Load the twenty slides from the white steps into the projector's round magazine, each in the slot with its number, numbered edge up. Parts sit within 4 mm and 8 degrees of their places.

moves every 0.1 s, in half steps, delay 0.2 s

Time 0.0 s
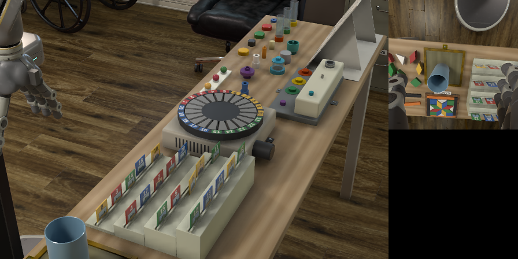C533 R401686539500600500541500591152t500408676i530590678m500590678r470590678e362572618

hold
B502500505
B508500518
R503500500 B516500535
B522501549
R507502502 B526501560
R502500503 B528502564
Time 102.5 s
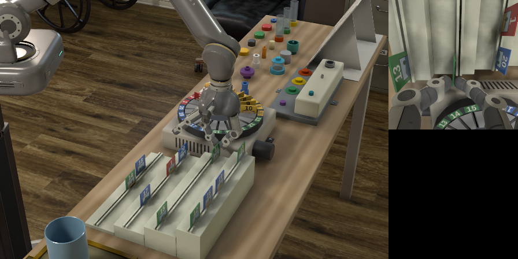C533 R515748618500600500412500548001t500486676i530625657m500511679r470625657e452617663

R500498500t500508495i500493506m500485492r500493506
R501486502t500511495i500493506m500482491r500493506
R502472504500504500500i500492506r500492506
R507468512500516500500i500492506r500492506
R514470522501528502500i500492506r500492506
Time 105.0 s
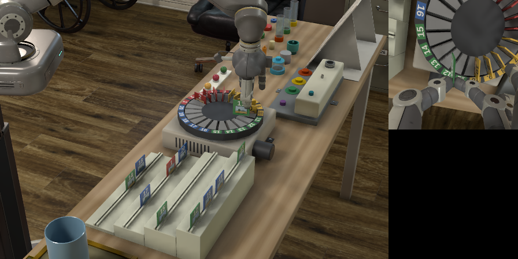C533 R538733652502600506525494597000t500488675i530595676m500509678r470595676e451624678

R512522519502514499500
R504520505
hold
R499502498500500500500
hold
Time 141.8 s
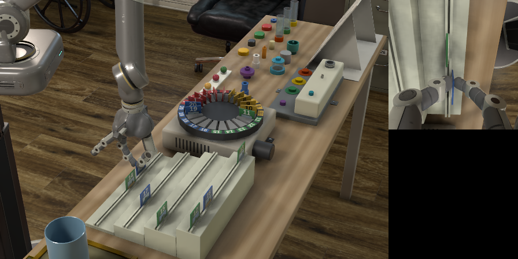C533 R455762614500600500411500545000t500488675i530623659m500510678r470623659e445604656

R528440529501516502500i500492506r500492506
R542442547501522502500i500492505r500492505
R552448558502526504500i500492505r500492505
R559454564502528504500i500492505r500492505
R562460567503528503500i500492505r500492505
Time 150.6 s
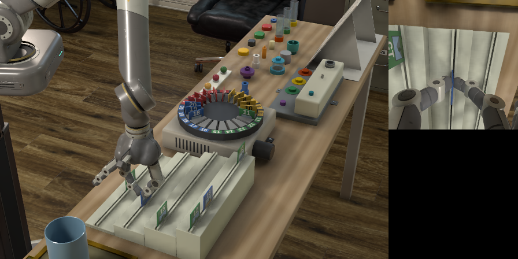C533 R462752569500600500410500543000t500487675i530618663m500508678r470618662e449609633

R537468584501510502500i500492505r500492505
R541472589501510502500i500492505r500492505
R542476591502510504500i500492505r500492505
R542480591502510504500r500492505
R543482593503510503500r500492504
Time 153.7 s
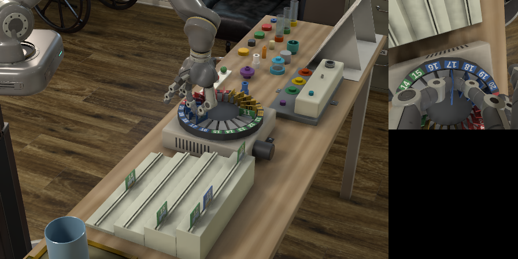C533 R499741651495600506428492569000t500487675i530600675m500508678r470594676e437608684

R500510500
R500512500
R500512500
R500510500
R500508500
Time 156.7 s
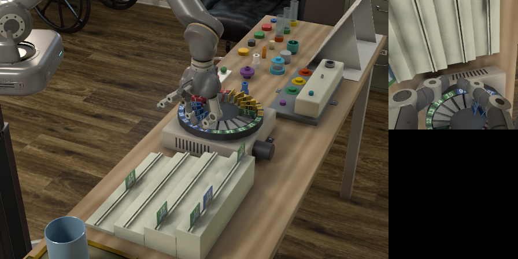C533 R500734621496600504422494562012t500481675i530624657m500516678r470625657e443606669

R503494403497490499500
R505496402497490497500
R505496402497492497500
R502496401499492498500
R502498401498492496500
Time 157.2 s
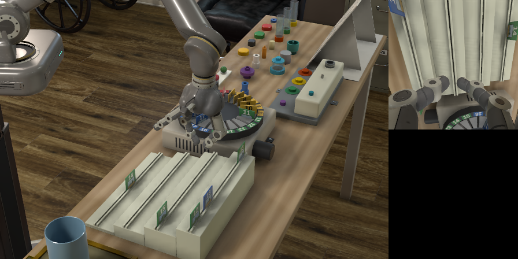C533 R502732593497600503416496554012t500481675i530624657m500516678r470625657e449609654

R504500400497492497500
R503502403497490497500
R503504407497490497500
R503508418499494498500
R502510434499496498500
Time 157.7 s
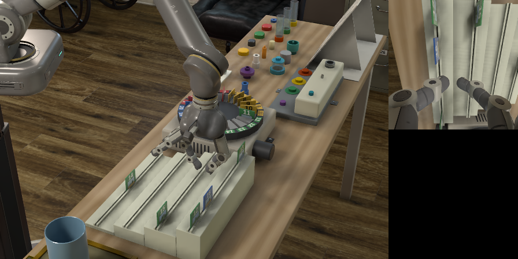C533 R503732565499600501412499547012t500481675i530624657m500516678r470625657e453616636

R502512455
R501514478
R500510491
hold
hold
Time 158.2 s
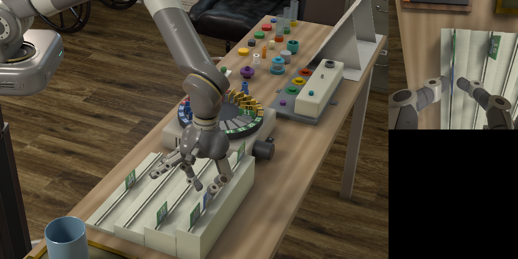C533 R503735549500600501410500543012t500481675i530624657m500516678r470625657e455622624

hold
R498510501
R498520501
R500522500
R500518500t500503500m500497500
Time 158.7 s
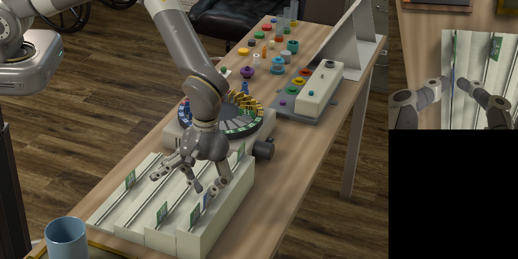C533 R503736549500600500410500543012t500481675i530624657m500516678r470625657e455623623

R498512501t500504500m500496500
R498508501m500496500
Rt500504500m500496500
Rt500504500m500496500
Rm500496500
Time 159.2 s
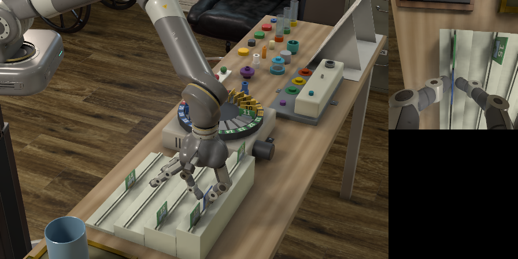C533 R503741549500600500410500543006t500484675i530624657m500513678r470625657e456625623

Rt500501500m500499500
R500498500t500502499m500494497r500498502
R500488500t500507497i500496504m500488494r500494505
R502478504t500510495i500492507m500483492r500493506
R502472523i500491507r500493506
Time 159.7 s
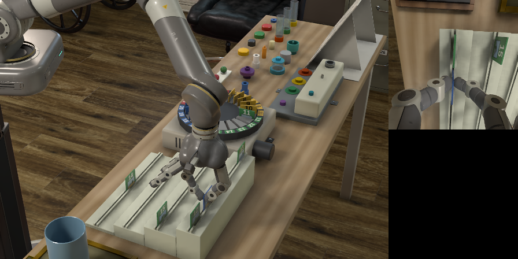C533 R503740549500600500410500543000t500487675i530624657m500510678r470624657e456625623

R501472548t500510496i500490508r500492506
R502476575501500502500i500492506r500492506
R503480592i500492505r500492506
R504486599502500504500t500509496i500496503r500492505
R504490599
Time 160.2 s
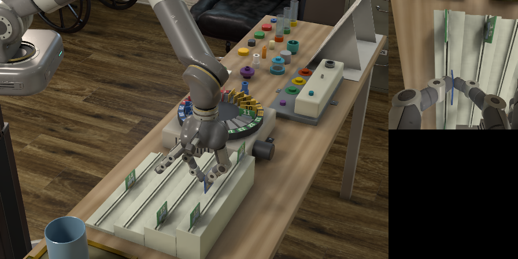C533 R503733562500600500410500544000t500488675i530611668m500509677r470612667e455619631

R503494597502500504500i500496502r500497502
R501496598i500499501r500495502
R504496599502500504500
R504498599
R504498599502498504500r500495502
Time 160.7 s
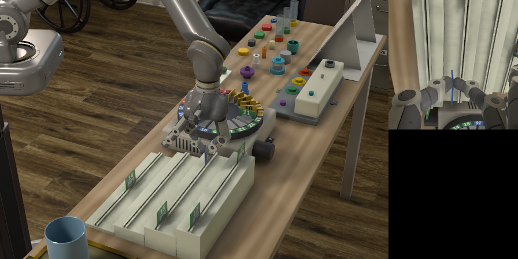C533 R504731589498600501410498544000t500488675i530604673m500509677r470603673e451611650

R504500599r500494503
R504502599
R504504599503500503500
R502506600
R502508595502500504500
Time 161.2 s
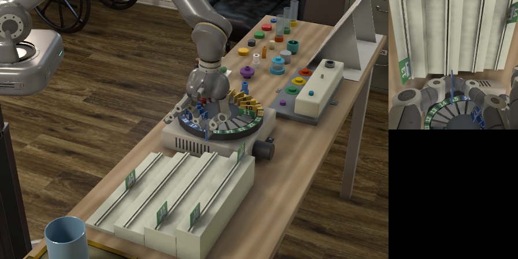C533 R505731617496600502410495543000t500488675i530606672m500509677r470596676e445607666

R502510589
R502512580
R503516562503500501500
R503520542
R502520519
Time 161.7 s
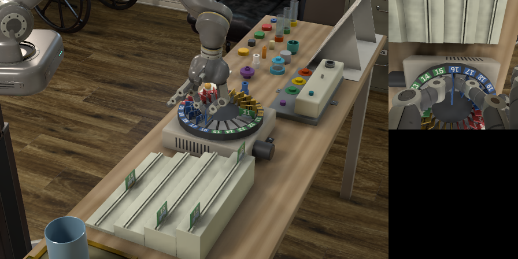C533 R506734642494600503410493543000t500488675i530606672m500509677r470595676e440607678

R500516504
R499510498
R499504498
hold
hold
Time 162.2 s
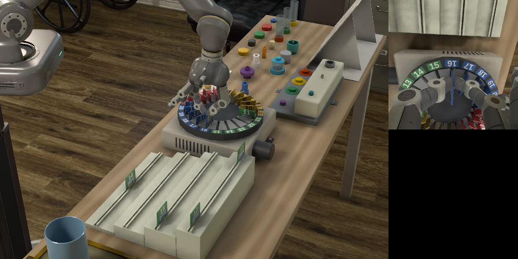C533 R506738646493600503410493543000t500488675i530606672m500509677r470595676e441610681

R500500500
R498504501501500497500
R498508501
R500510500
R500512500
R500512500
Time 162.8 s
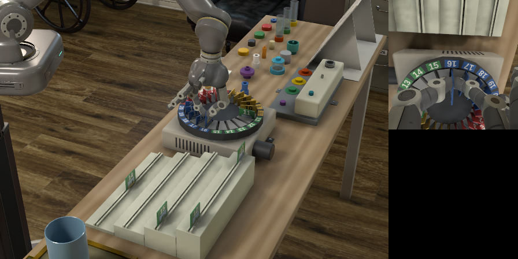C533 R506740646495600504410493543000t500488675i530606672m500509677r470595676e441610680

R500510500
R500510500
R500510500
R500510500
R500512500
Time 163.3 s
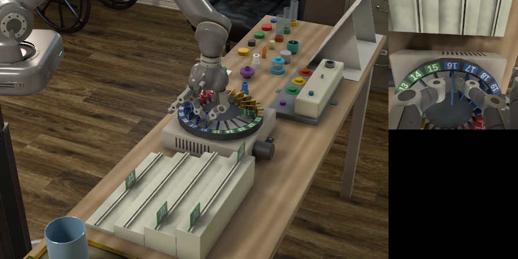C533 R506743646494600504410493543000t500488675i530606672m500509677r470595676e442612681

R500512500
R500508500
hold
hold
R500500500t500507497m500489495
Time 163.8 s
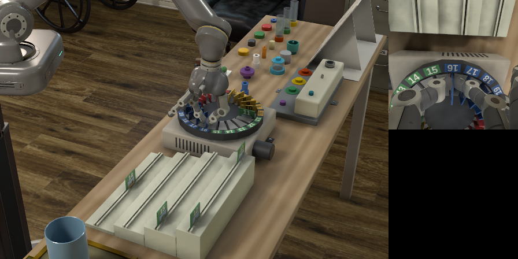C533 R506746646494600504410493543000t500488675i530606672m500509677r470595676e444613681

Rt500502499i500501500m500496499
Rt500499500m500501500
Rt500498500m500502500
Rt500498500i500500501
Ri500500501
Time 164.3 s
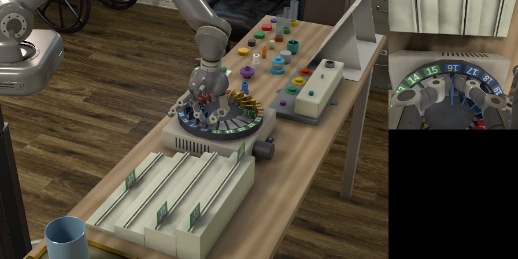C533 R506746646495600504410493543000t500487675i530606671m500510678r470595676e444614681

hold
R500494500
R502488499i500502499m500501500r500502499
R501482497i500511493m500502500r500515492
R497476493t500497500i500512491m500505500r500519489
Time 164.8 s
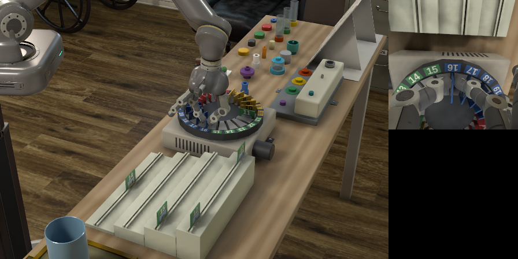C533 R506745646495600504410493543003t500485675i530605672m500511677r470595676e443613681

R490474472t500497501i500508494r500522486
R483474446t500497501i500505496m500503501r500516489
R476480421499500498500i500505496r500511492
R471486404i500505496
R469488400499500498500i500505496r500503497
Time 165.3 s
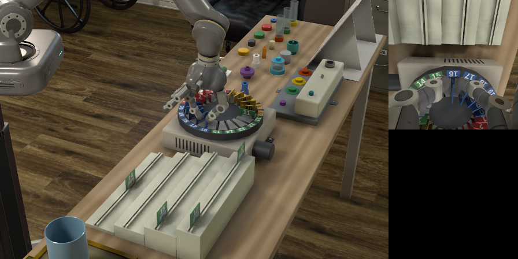C533 R504738638495600504410494543010t500482676i530614666m500516678r470621660e442609678

R469492400i500505496r500502498
R469496400497500499500i500505496
R471496399i500505496
R469498400499500498500i500505496
R467500401i500505496
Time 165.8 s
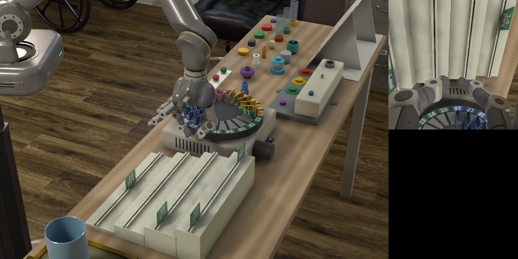C533 R495736609497600503410496543011t500482676i530619662m500516678r470624657e444605665

R469500400497500499500
R469500400
R469502400497500499500i500502498
R469504400
R467506401499500498500
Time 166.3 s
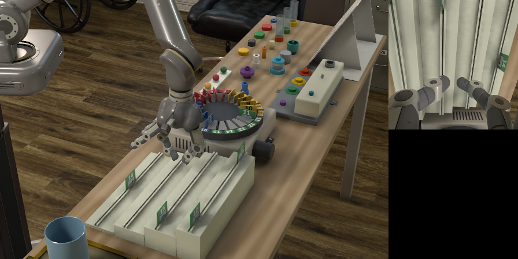C533 R486736581498600502410497543011t500482676i530623659m500516678r470624657e447606649

R470508402498502496500
R471510404497502497500
R473512409
R478514425
R481516441
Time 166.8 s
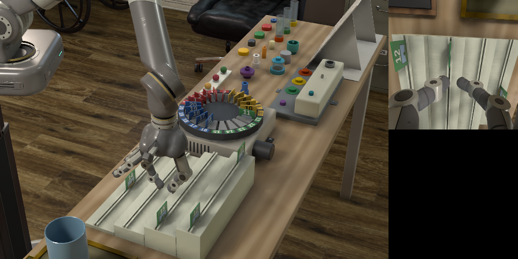C533 R478738554499600501410499543011t500482676i530623659m500516678r470624657e450611630

R487516464
R495514485
R500508496
R500502500499500498500
hold
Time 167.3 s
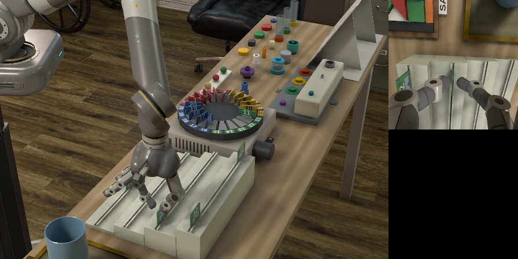C533 R474742542499600501410499543011t500482676i530623659m500516678r470624657e451617620

hold
R501508502
R501518502
R498522501
R497520499t500504500i500502498m500495500
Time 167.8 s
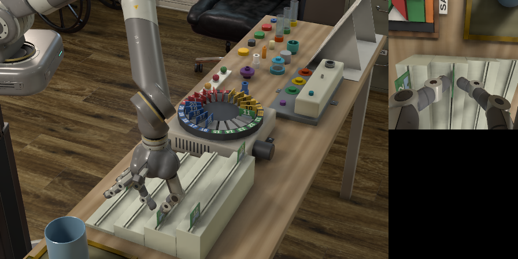C533 R475744542500600500410500543011t500482676i530623659m500516678r470624657e451617619

R500514500t500505500m500494500
R500506500t500505500m500494500
Rt500505500m500494500
Rt500505500
R500500500t500503499i500502498m500495498r500499501
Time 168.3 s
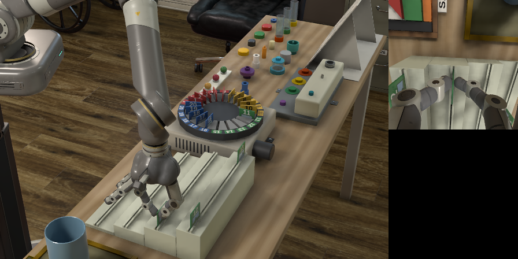C533 R474748542500600500410500543001t500486676i530622659m500511679r470624657e452620618

Rt500506497i500499501m500488494r500494505
R500500500t500510494i500495504m500482490r500493506
R500488500i500492506m500482491r500492506
R502476504t500512495i500491507m500482491r500492506
R508470523500498500500i500492506m500482492r500492506
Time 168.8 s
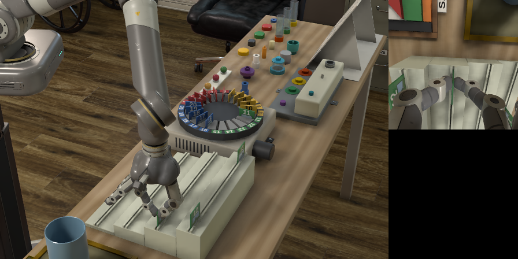C533 R474747542500600500410500543000t500488675i530618662m500509678r470619662e452620618

R517470545i500492505r500492505
R528474569499494503500i500495503r500492505
R535478585499492503500i500496502r500492505
R536482593501492502500t500511495i500494503r500492505
R536484593502492504500r500492505
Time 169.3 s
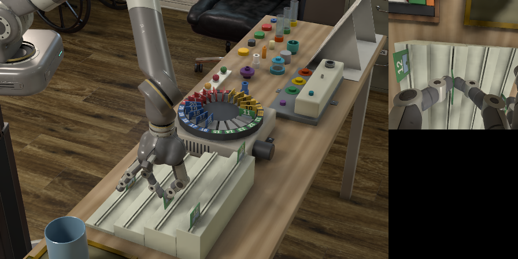C533 R479740554500600500408500540000t500488675i530607671m500509678r470607670e451614627

R536486591502490504500i500494503r500493503
R536488591501490502500i500494503r500496502
R537490593501492502500
R537490593503492503500i500496502r500497501
R537492593503490503500
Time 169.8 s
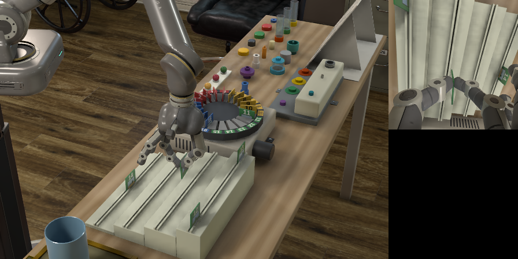C533 R489736580498600500405498532000t500488675i530598675m500509678r470597675e449608646

R538494591501490502500
R536494593501492502500
R537494593501492502500
R536496591501490502500
R538498591501490502500
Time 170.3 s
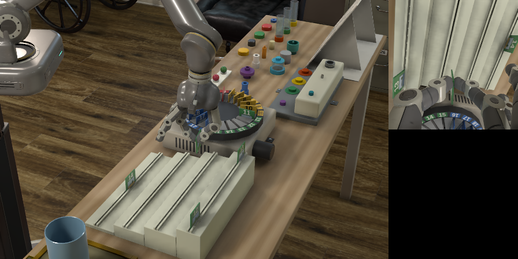C533 R499734606496600501403496524000t500488675i530596676m500509678r470594676e446606660

R536500593503492501500
R536502593503492501500
R535504585501492502500
R530506574501494502500
R522512556503496501500
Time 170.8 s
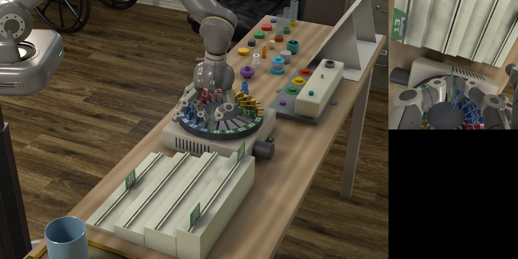C533 R510733632494600501401494516000t500488675i530596676m500509678r470594676e444609672

R515516539
R508518518
R502518505
hold
R499502498
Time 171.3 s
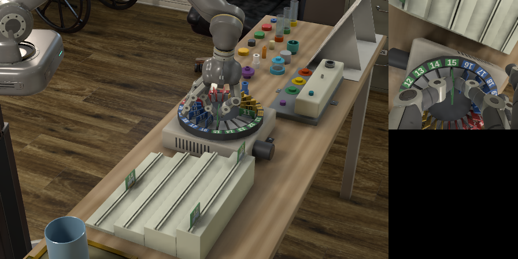C533 R514737644493600501401493513000t500488675i530596676m500509678r470594676e445613678

hold
hold
hold
R500504500
R500506500503498501500
R500508500
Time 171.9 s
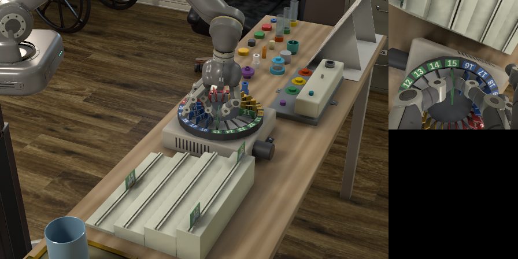C533 R514738643493600502401493513000t500488675i530596676m500509678r470594676e445614677

R499510498501500502500
R500512500
R501512502
R500510500
R500510500
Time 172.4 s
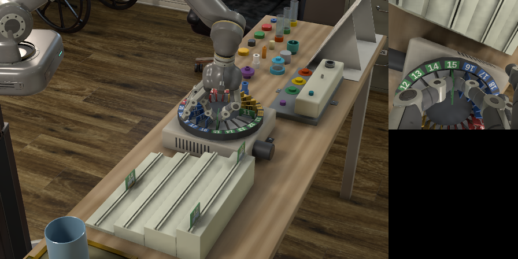C533 R514741643492600503401492513000t500488675i530596676m500509678r470594676e447615677

R500510500
R500512500
R500512500
R500510500
hold
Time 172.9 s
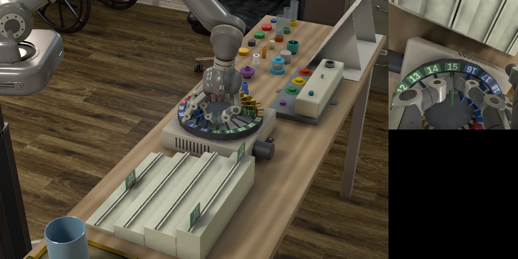C533 R514744644492600503401492513000t500488675i530596676m500509678r470594676e448617677

hold
hold
Rt500505498m500490496
Rt500499500m500499500
Rt500498500m500501500
Rt500498500m500503500
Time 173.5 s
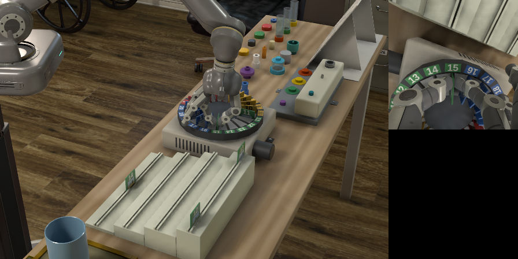C533 R514745644492600503401492513000t500488676i530596676m500509678r470594676e448618677

Rt500497499m500504499
Rt500497500
Rt500498500i500507497m500503500r500507497
Ri500517490r500519490
R500498500i500517490r500520489
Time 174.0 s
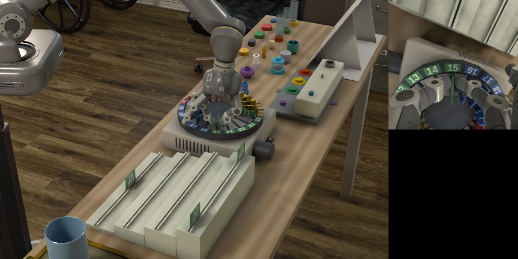C533 R514745644492600503401492513006t500484675i530596676m500514678r470594676e448618677

R500494500i500515490r500517489
R500486500i500514490r500513490
R499478498i500510492r500510492
R487476490t500497501i500507494m500502500
R467478475499504498500r500503497
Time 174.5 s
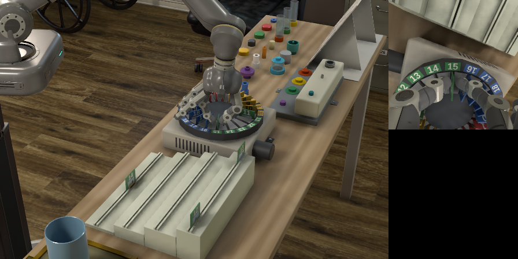C533 R514743644492600503401492513007t500484676i530619662m500515678r470619662e448617677

R445486459499508498500t500498500i500502498r500501499
R427496447499510498500r500501499
R420504441499510498500r500504496
R419510439499510498500r500503497
R418514438497512499500r500503497
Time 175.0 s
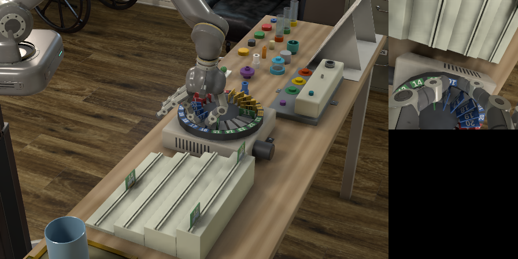C533 R501740633494600502402494519011t500482676i530624657m500516678r470622659e443609675

R416514438497512499500r500504497
R417516440497512499500
R419518439498512496500r500502498
R419522439498512496500
R420524441497512499500
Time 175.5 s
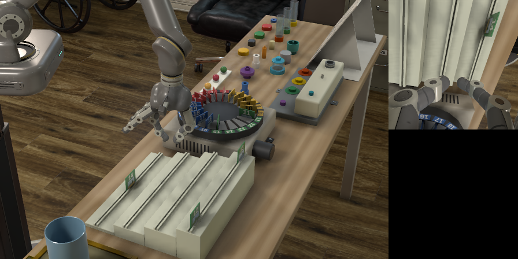C533 R478744617497600502404496529011t500482676i530625657m500517678r470625657e439601668

R422526442497512499500
R426528445499512498500
R433528451499510498500
R446528461497508499500
R463524475
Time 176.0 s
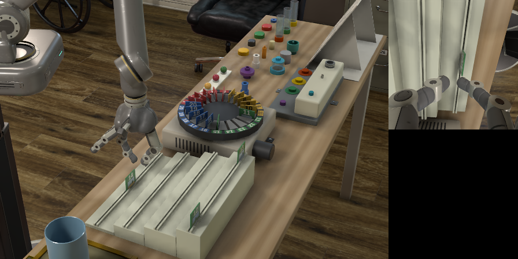C533 R456751600500600501408500540012t500482676i530625657m500517678r470625657e441599653

R482520488
R493514494
hold
R500500500
hold
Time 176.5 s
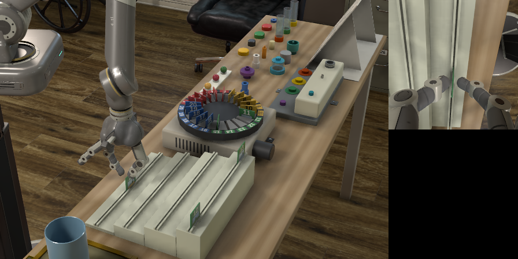C533 R449757595500600500409500542012t500482676i530625657m500517678r470625657e444601644

hold
R501508502
R501518502
R500522500
R500520500t500504500m500495500
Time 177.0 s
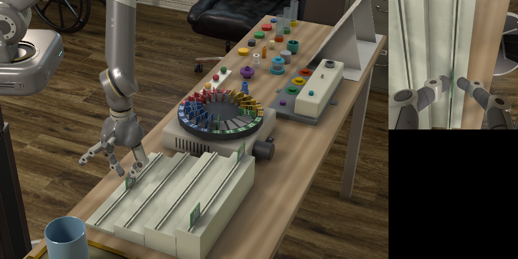C533 R449758596500600500410500543012t500482676i530625657m500517678r470625657e444602644

R500512500t500505500m500494500
R501506502
Rt500505500m500494499
Rt500505500m500495500
Rt500501500m500498499
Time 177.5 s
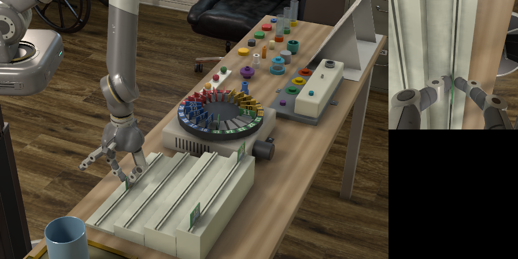C533 R449762596500600500410500543002t500486676i530625657m500511678r470625657e446605641

Rt500504498i500497502m500492496r500497503
R500498500t500508496i500493506m500485493r500493506
R500486500t500510495i500493506m500482492r500493506
R505472502i500492506m500483492r500492506
R524458516500496500500t500510495i500492506m500483492r500492506
R546446530501492502500i500492506r500492506
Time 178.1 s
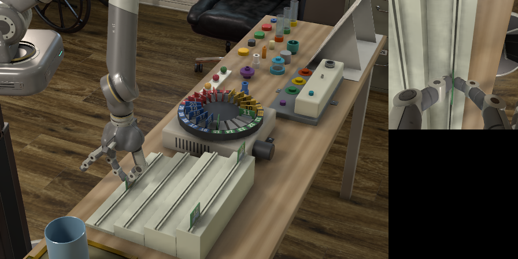C533 R449760596500600500409500542000t500488675i530619661m500509678r470619662e446604642

R564442542501486502500i500492505r500492505
R574444548502480504500t500510496i500492505r500492505
R579448551500480504500i500492505r500492505
R579452551499480503500i500492505r500492505
R582454553501478502500i500492504r500493504
